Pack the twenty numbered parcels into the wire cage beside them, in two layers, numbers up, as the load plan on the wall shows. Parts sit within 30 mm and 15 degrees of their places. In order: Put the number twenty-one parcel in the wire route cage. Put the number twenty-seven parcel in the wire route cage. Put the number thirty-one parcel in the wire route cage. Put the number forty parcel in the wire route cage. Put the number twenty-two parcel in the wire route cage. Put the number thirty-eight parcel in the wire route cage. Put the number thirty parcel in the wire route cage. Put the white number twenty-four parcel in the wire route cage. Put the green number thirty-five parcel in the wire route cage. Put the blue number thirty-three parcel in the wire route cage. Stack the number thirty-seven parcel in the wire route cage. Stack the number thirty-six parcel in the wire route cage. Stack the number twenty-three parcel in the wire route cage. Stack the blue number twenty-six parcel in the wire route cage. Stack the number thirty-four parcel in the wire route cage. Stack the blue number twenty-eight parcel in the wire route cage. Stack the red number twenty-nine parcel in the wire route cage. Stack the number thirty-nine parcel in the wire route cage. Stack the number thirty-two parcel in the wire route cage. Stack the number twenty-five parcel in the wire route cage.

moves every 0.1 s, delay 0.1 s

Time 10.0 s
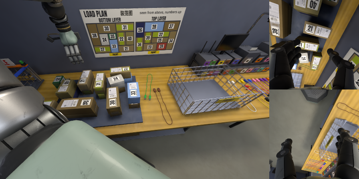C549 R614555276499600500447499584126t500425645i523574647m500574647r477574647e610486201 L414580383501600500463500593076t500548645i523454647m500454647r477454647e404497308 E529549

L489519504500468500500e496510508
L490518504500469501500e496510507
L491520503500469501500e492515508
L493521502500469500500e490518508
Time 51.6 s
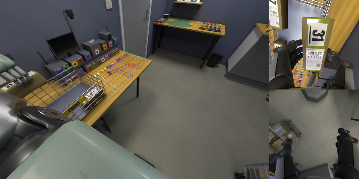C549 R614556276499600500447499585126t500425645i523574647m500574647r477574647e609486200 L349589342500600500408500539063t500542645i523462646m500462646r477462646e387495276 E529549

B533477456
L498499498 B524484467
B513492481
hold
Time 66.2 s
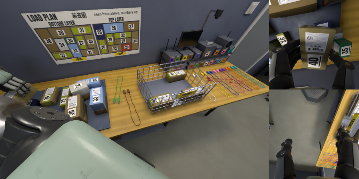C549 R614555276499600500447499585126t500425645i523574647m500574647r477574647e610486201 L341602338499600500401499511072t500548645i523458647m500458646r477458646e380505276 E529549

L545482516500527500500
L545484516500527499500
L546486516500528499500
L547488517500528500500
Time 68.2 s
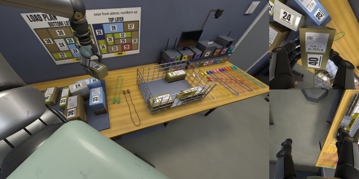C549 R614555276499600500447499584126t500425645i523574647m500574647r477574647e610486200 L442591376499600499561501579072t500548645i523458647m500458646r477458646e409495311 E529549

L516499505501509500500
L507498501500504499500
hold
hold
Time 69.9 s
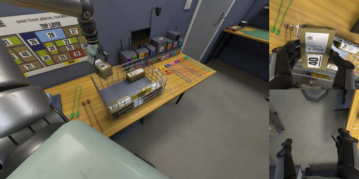C549 R614555276499600500447499585126t500425645i523574647m500574647r477574647e612486198 L447592378500600500568500573072t500548645i523458647m500458646r477458646e417495316 E529549

L499498498 B536465442
B531471450
B524478462
B515486476
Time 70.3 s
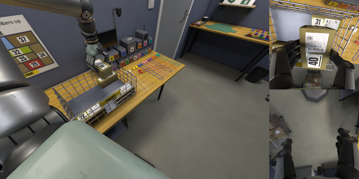C549 R613556275499600500447499584126t500425645i523574647m500574647r477574647e610486199 L446591378499600500568500573072t500548645i523458647m500458646r477458646e412495314 E529549

hold
hold
hold
hold
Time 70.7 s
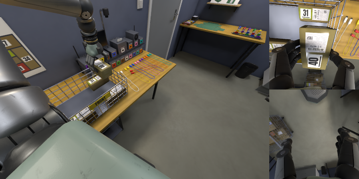C549 R613555275499600501446499584126t500425645i523574647m500574647r477574647e609486200 L446591378500600500568500573072t500548645i523458647m500458646r477458646e410495313 E529549

hold
hold
hold
hold
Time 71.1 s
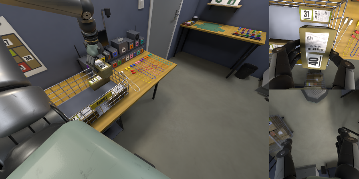C549 R614556276499600500447499585126t500425645i523574647m500574647r477574647e609486200 L446592378499600500568500573072t500548645i523458647m500458646r477458646e411495313 E529549

hold
hold
L499512499
L499527499499501500500
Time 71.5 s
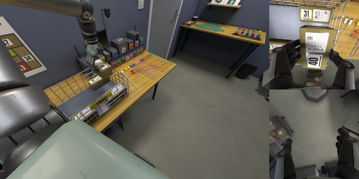C549 R614555276499600501447499584126t500425645i523574647m500574647r477574647e610486201 L446592378500600500568500573072t500548645i523458647m500458646r477458646e411496314 E529549

L498541498
L498548498
L499549498
L499546499
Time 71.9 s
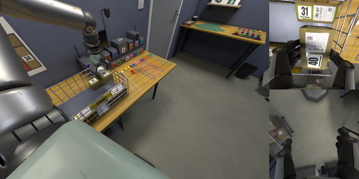C549 R614555276499600500447499584126t500425645i523574647m500574647r477574647e610486200 L446611378500600499569501573072t500548645i523458647m500458646r477458646e410505321 E529549

L500539499
L501535499
L504527502
L506521504
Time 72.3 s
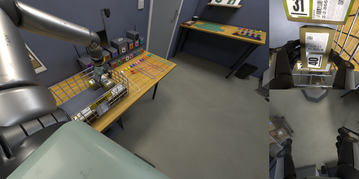C549 R614555276499600500447499584126t500425645i523574647m500574647r477574647e610486200 L446629378500600499569501573072t500548645i523458647m500458646r477458646e412513327 E529549

L504515503
L502510501
L501504499
hold
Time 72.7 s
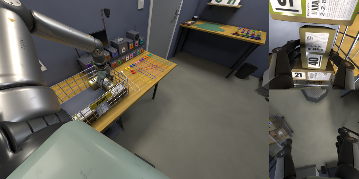C549 R613555276499600500447499584126t500425645i523574647m500574647r477574647e610486200 L447636379500600499569501573072t500548645i523458647m500458646r477458646e414516330 E529549

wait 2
Lt500488499i500506500m500506500r500506500
L500499499t500496500i500502500m500502500r500502500
Lt500501500i500499500m500499500r500499500
hold
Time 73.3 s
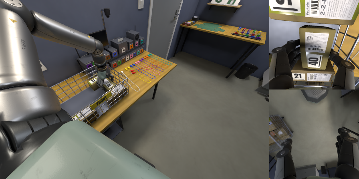C549 R614555276499600500447499585126t500425645i523574647m500574647r477574647e610486200 L447636379500600499569501573074t500549645i523457647m500457647r477457646e414516330 E529549

Lt500501500i500499500m500499500r500499500
Li500499500m500499500r500499500
Lt500502500i500497500m500497500r500497500
Lt500503500i500497500m500497500r500497500
Lt500503500
Lt500501500i500497500m500497500r500497500
L500498499501500499500t500499500r500497500
L500494500504499496500t500498500
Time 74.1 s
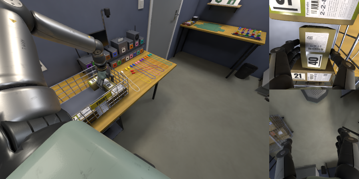C549 R614555276499600500447499584126t500425645i523574647m500574647r477574647e610486200 L447636379500600500569500573082t500553645i523453647m500453647r477453646e413516330 E529549

L501489501508499493500t500498500
L501489501511499491500
L501492501512500489500
L502493502513500488500
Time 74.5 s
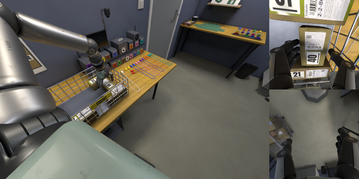C549 R613555276499600500447499584126t500425645i523574647m500574647r477574647e610486200 L448632381511599512567483573082t500551645i523451647m500451647r477451646e398519321 E529549

L502494503513500488500
L503495503514500488500
L504495502514500488500e472519474
L505495502512500489500e483506480
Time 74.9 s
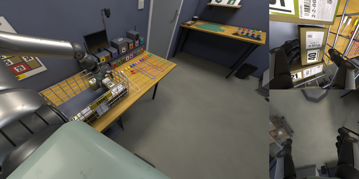C549 R614555276499600500447499585126t500425645i523574647m500574647r477574647e610486201 L450630383529590531561457566082t500551645i523451647m500451647r477451646e383529310 E529549

L503495501510500490500
L501497500506500494500
hold
hold
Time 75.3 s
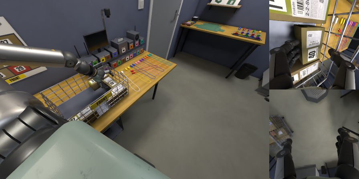C549 R614555276499600500447499585126t500425645i523574647m500574647r477574647e610486201 L451629384539582542555443560082t500551645i523451647m500451647r477451646e381528306 E529549

hold
L498496496t500502500i500498500m500498500r500498500
L496491493
L495484493
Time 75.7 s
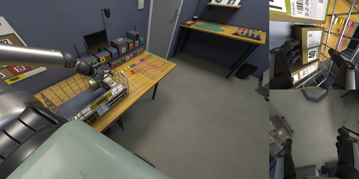C549 R614555276499600500447499584126t500425645i523574647m500574647r477574647e610486201 L451628383539582542555443560083t500552645i523451647m500451647r477450646e381525304 E529549

L496478494
L496469495500498501500i500499500m500499500
L493462495499494501500
L483460493498488502500
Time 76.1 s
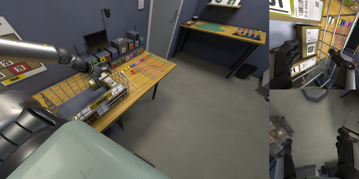C549 R614555276499600500447499585126t500425645i523574647m500574647r477574647e610486201 L448617381538582543554443562085t500553645i523449647m500449647r477449646e382515298 E529549

L473463490496482502500
L464469487495477502500
L458475486494474503500
L454481485493473503500
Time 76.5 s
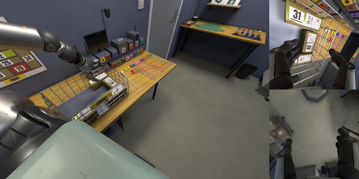C549 R614555276499600500447499585126t500425645i523574647m500574647r477574647e610486201 L435602377522586546535449579086t500553645i523449647m500449647r477449646e385502286 E529549

L452486485493472502500
L451491485493472501500e500495485
L451495485493472500500e497500490
L450498485493472500500
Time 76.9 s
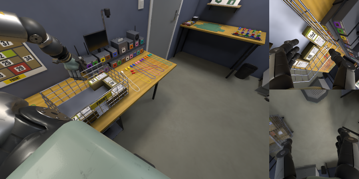C549 R614555276499600500447499584126t500425645i523574647m500574647r477574647e610486201 L413597371501591541499459591086t500553645i523449647m500449647r477449646e385498278 E529549

L450499485493472499500e497502496
L450499485493472498500e493509498
L450499485493472498500e495507500
L449499485493472497500e499502502
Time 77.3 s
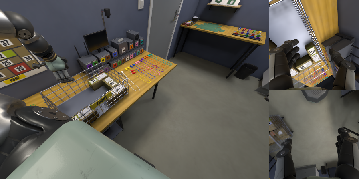C549 R614555276499600500447499584126t500425645i523574647m500574647r477574647e610486201 L391597365488595529460469586086t500553645i523449647m500449647r477449646e384500276 E529549

L450499485494472496500
L450499484495471496500
L449499484495471495500
L449499485496472494500
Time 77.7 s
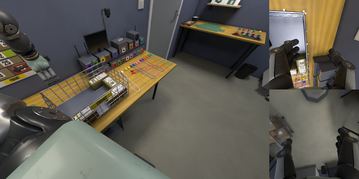C549 R614555276499600500447499584126t500425645i523574647m500574647r477574647e610486201 L368597358485598514425480562086t500553645i523449647m500449647r477449646e383501278 E529549

L449499485496472494500
L449499484497472494500
L450500484498473494500
L454503486499474494500e497514519
